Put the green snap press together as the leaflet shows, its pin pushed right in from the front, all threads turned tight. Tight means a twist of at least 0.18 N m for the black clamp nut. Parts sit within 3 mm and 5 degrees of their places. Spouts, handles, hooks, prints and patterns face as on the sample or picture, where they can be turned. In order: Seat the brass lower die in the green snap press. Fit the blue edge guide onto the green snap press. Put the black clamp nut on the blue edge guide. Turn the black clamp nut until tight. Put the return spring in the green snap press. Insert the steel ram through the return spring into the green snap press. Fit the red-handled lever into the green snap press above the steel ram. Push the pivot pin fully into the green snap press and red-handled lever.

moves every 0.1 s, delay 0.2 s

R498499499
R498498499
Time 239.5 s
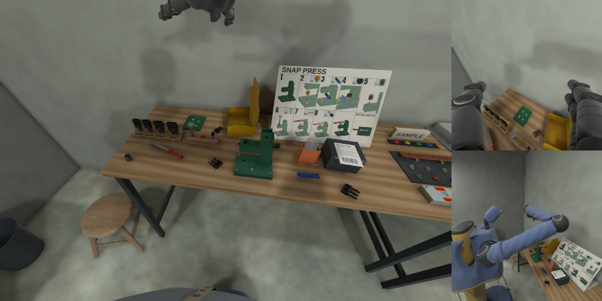C545 R483519401462537585592505539153t500408677i515590678m485590678e623487329

R499495499e503500500
R499491499e503495501
R498488499e503491501
R498485499e502489501
R498482499e503486501
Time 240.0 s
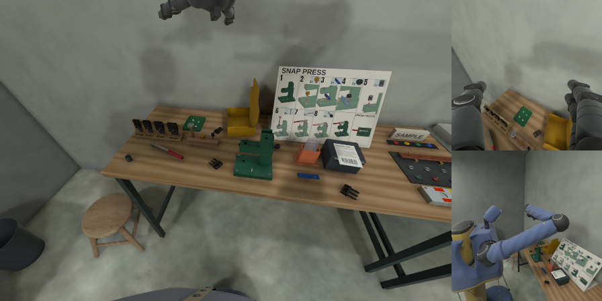C545 R483519401462537585592505539153t500408677i515590678m485590678e623487329

R499478499e503483501
R499475498e503481500
R498472498e502480499
R498475499e502482500
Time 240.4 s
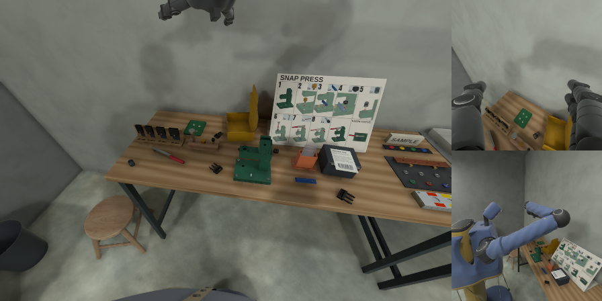C545 R483519401462537585592505539153t500408677i515590678m485590678e623486329

R498478499e503483500
R499481499e503484501
R499479499e503483501
R498477499e503482501
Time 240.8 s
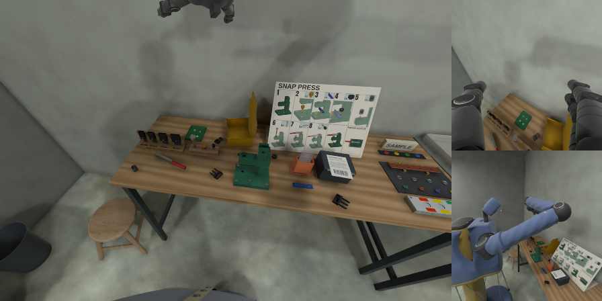C545 R483518401462538585592505539153t500408677i515590678m485590678e622486328

R498477499e502482501
R498478499e503482501
R498477499e503482500
R498478499e503483500
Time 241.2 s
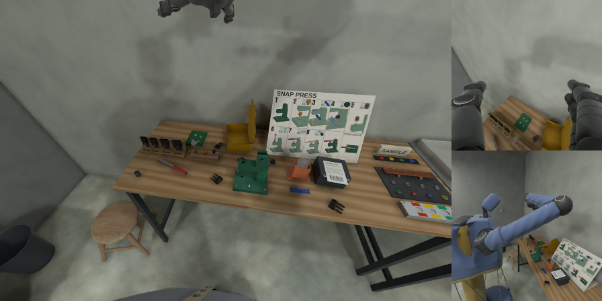C545 R483518401462538585592505539153t500408677i515590678m485590678e622485329

R499480499e503484501
R499479499e503483501
R498479499e503483501
R498478498e503483501
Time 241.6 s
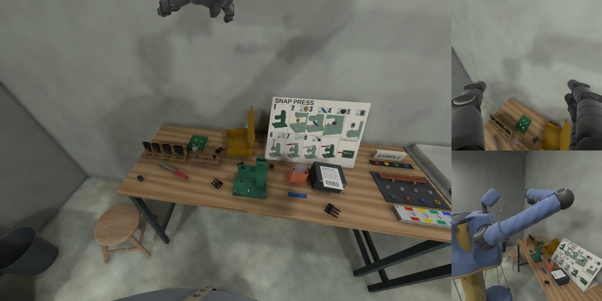C545 R483518401462538585592505539153t500408677i515590678m485590678e622486328

R498477498e503482501
R498476499e503482500
R498480499e503484501
R498481499e503484501
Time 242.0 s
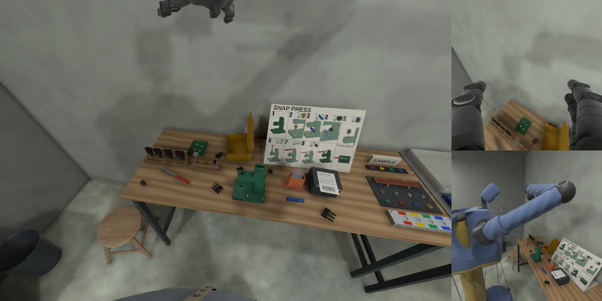C545 R483518401462538585592505539153t500408677i515590678m485590678e622486328

R498479499e503483501
R498478499e503483501
R498478498e503483501
R498477498e503483500
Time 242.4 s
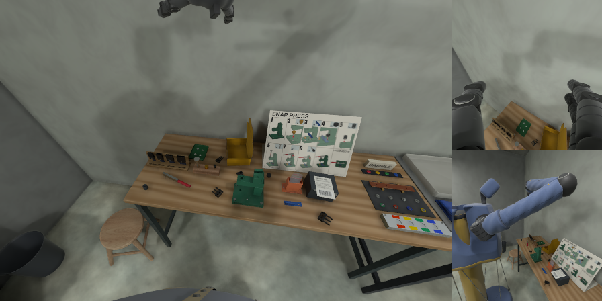C545 R483518401462538585592505539153t500408677i515590678m485590678e622486328

R498478499e503484500
R499480499e503485501
R498479499e503484501
R498479499e503484501
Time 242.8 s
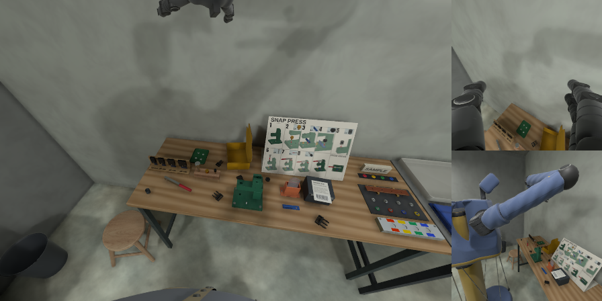C545 R483517401462538585592505539153t500408677i515590678m485590678e622486328

R498480499e503484501
R498479498e503484501
R498480498e503484501
R498483499e504485501
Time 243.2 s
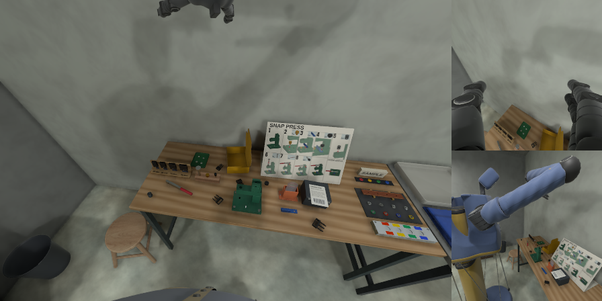C545 R483518401462538585592505539153t500408677i515590678m485590678e622486328

R498486499e504487502
R498489499e504493502
R498493499e503498501
hold
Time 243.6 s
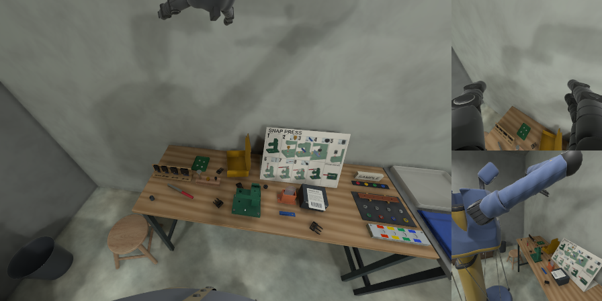C545 R483519401462537585592505539153t500408677i515590678m485590678e622487329

hold
hold
R498498498 B499505504
B497516513
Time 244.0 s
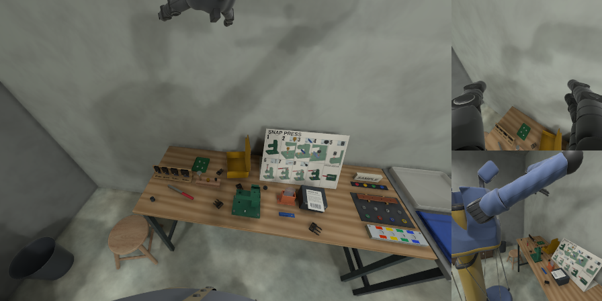C545 R483520401462538585592505539153t500408677i515590678m485590678e622487329

B495530523
B492543533
B490551540
B490553542
